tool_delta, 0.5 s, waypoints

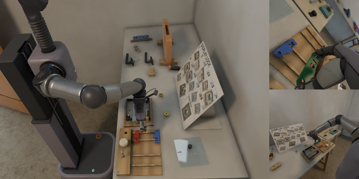R -33 900 657, 0 100 0, -2 0 -100, 70, tips 12 -3 105, 20 80 105, 6 80 105, -9 36 47. Base. Camera 1778, -6 70 71, 100 9 0

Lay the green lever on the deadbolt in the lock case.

R456378488500500501485t502528500i499485501m500486499r500500501 B500500500
